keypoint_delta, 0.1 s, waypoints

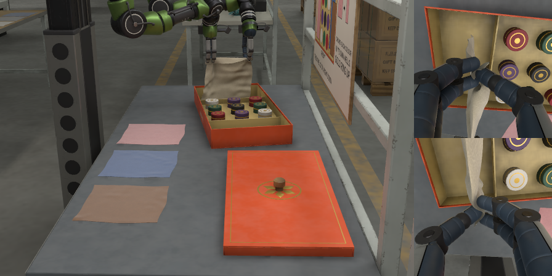R 5 469 2227, 1 100 0, 12 0 -99, 0, tips 0 -9 145, 12 1 147, -12 2 146. L 161 470 2245, 0 100 0, 12 0 -99, 0, tips 0 0 143, 12 -12 145, -12 -11 145. Base. Camera 1480, -1 34 94, 100 2 0

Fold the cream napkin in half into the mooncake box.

R501501495t500526485i500479489m500481490 L501501496t500481488i500516493m500515493 B500500500
